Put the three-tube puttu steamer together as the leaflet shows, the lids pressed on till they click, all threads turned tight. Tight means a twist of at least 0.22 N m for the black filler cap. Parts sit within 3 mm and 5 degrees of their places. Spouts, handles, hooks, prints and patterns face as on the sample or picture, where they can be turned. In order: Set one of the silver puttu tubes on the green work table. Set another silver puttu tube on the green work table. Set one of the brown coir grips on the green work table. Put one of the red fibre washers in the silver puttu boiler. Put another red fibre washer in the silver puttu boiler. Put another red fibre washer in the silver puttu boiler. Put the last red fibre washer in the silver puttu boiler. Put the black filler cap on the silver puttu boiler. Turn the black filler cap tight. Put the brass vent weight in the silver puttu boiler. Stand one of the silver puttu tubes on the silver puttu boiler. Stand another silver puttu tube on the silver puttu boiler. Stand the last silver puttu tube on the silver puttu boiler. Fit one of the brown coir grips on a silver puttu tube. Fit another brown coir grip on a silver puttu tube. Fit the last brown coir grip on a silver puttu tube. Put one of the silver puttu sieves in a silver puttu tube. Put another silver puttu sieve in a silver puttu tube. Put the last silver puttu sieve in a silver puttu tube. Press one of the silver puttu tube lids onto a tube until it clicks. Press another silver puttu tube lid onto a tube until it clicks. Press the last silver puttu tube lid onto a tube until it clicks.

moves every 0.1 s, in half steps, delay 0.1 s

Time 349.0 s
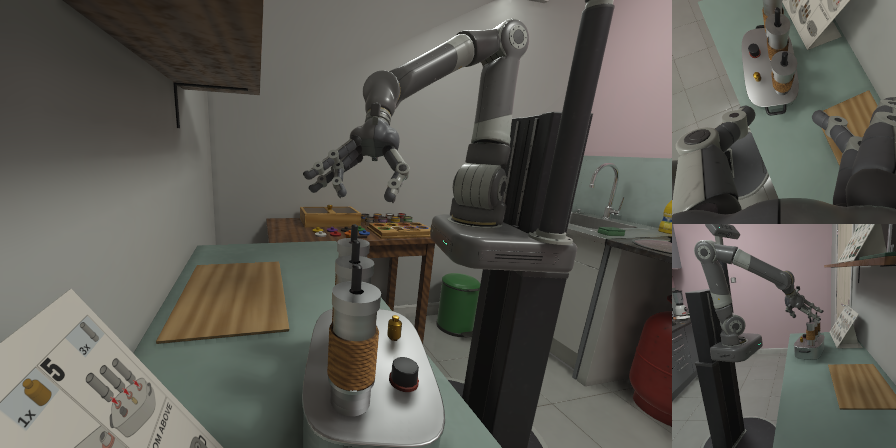C514 R521523417484580442403498523079t500448676i530622659m500550678r470624657e616428488

hold
Ri500503497
hold
Ri500504496
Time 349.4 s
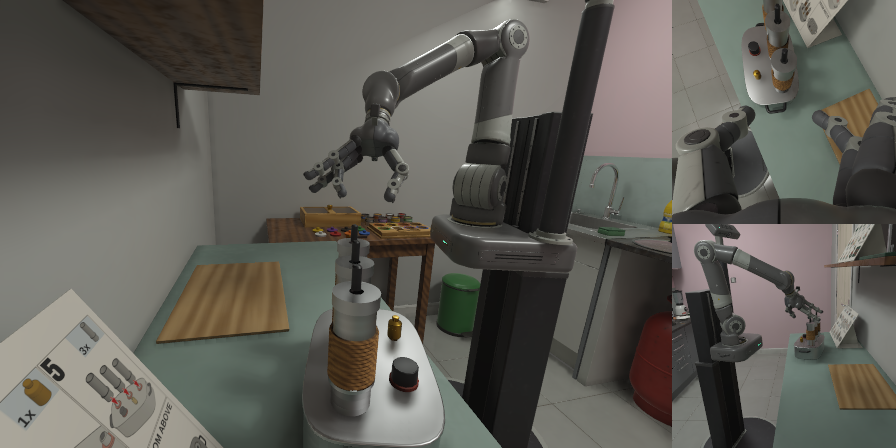C514 R521523418485580442403498523079t500448676i530622660m500550678r470624657e617428489

hold
hold
hold
hold
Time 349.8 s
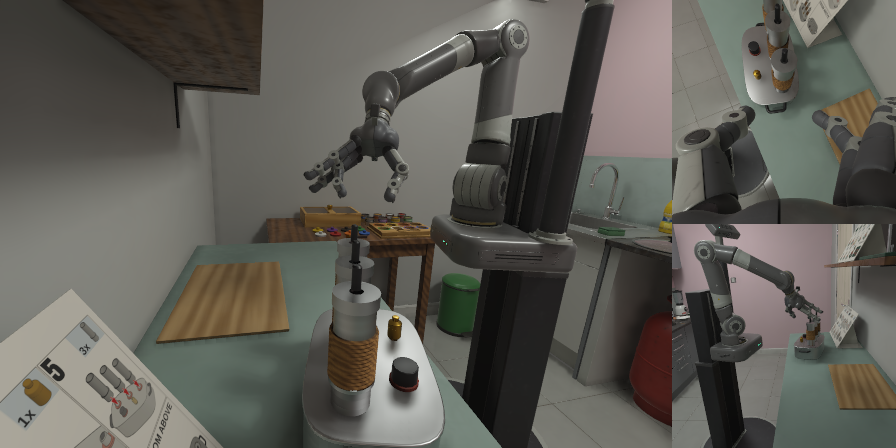C514 R521523417485580442403498523079t500448676i530621660m500550678r470624657e617428489

hold
hold
hold
hold
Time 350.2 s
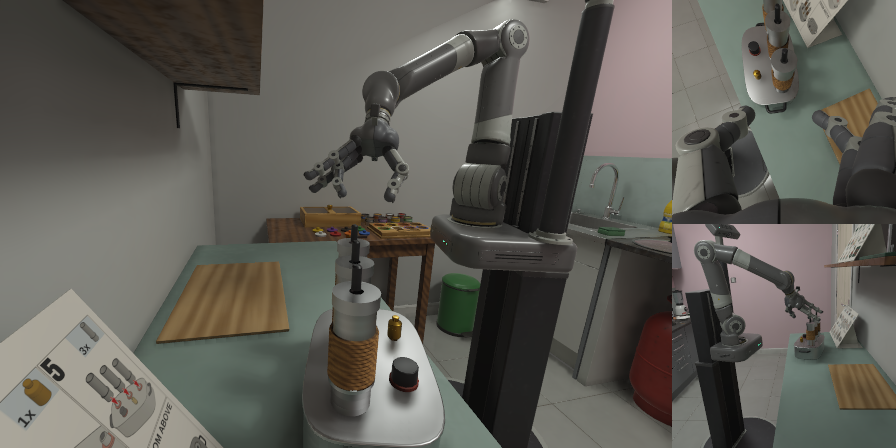C514 R521523417485580442403498523079t500448676i530621660m500550678r470624657e617428489

done
